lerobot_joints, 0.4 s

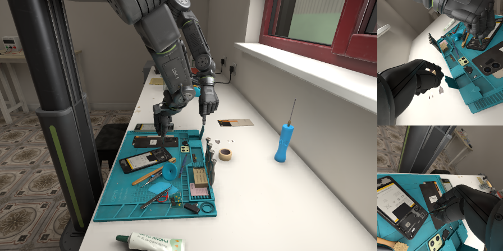R joints 53 43 -116 90 105 -34 -97, 281 -164 825, 2 -3 -100, -55 83 -4, 3, tips 12 32 104, 20 47 106, 5 47 105, -8 34 52, -18 34 47. L joints 61 4 -122 58 123 -17 -55, 434 -71 842, -6 0 -100, -13 99 1, 0, tips 28 -65 79, 24 -89 104, 5 -33 54, -8 -32 49, -18 -31 46. Torso joints 924. Base. Camera 324 -808 1180, 6 89 -45, 100 -6 2
{"right_j1.pos": 53.2, "right_j2.pos": 43.2, "right_j3.pos": -116.4, "right_j4.pos": 90.0, "right_j5.pos": 105.5, "right_j6.pos": -33.5, "right_j7.pos": -96.9, "right_grip.pos": 4, "right_thumb_x.pos": 12.4, "right_thumb_y.pos": 31.5, "right_thumb_z.pos": 103.9, "right_index_x.pos": 20.1, "right_index_y.pos": 46.5, "right_index_z.pos": 105.5, "right_middle_x.pos": 5.4, "right_middle_y.pos": 47.5, "right_middle_z.pos": 105.1, "right_ring_x.pos": -7.9, "right_ring_y.pos": 34.5, "right_ring_z.pos": 51.7, "right_little_x.pos": -18.2, "right_little_y.pos": 33.5, "right_little_z.pos": 46.7, "left_j1.pos": 61.0, "left_j2.pos": 4.3, "left_j3.pos": -122.1, "left_j4.pos": 57.8, "left_j5.pos": 123.0, "left_j6.pos": -17.3, "left_j7.pos": -54.6, "left_grip.pos": 0, "left_thumb_x.pos": 27.7, "left_thumb_y.pos": -65.2, "left_thumb_z.pos": 79.1, "left_index_x.pos": 23.6, "left_index_y.pos": -89.1, "left_index_z.pos": 104.2, "left_middle_x.pos": 4.6, "left_middle_y.pos": -33.4, "left_middle_z.pos": 53.7, "left_ring_x.pos": -7.9, "left_ring_y.pos": -31.7, "left_ring_z.pos": 49.4, "left_little_x.pos": -18.2, "left_little_y.pos": -31.3, "left_little_z.pos": 46.2, "t1.pos": 924.1, "forward.pos": 0.0, "left.pos": 0.0, "turn_left.pos": 0.0}

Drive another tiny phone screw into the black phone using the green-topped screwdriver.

{"right_j1.pos": 51.6, "right_j2.pos": 47.0, "right_j3.pos": -117.0, "right_j4.pos": 93.5, "right_j5.pos": 102.7, "right_j6.pos": -21.0, "right_j7.pos": -81.5, "right_grip.pos": 0, "right_thumb_x.pos": 13.0, "right_thumb_y.pos": 35.6, "right_thumb_z.pos": 102.7, "right_index_x.pos": 20.2, "right_index_y.pos": 44.8, "right_index_z.pos": 105.5, "right_middle_x.pos": 5.4, "right_middle_y.pos": 46.4, "right_middle_z.pos": 104.9, "right_ring_x.pos": -8.0, "right_ring_y.pos": 34.5, "right_ring_z.pos": 51.6, "right_little_x.pos": -18.0, "right_little_y.pos": 33.6, "right_little_z.pos": 46.7, "left_j1.pos": 61.0, "left_j2.pos": 4.3, "left_j3.pos": -122.1, "left_j4.pos": 57.8, "left_j5.pos": 123.0, "left_j6.pos": -17.3, "left_j7.pos": -54.6, "left_grip.pos": 0, "left_thumb_x.pos": 27.7, "left_thumb_y.pos": -65.3, "left_thumb_z.pos": 78.9, "left_index_x.pos": 24.0, "left_index_y.pos": -92.3, "left_index_z.pos": 102.3, "left_middle_x.pos": 4.6, "left_middle_y.pos": -33.4, "left_middle_z.pos": 53.6, "left_ring_x.pos": -7.9, "left_ring_y.pos": -31.8, "left_ring_z.pos": 49.3, "left_little_x.pos": -18.1, "left_little_y.pos": -31.3, "left_little_z.pos": 46.1, "t1.pos": 924.0, "forward.pos": 0.0, "left.pos": -0.1, "turn_left.pos": 0.0}
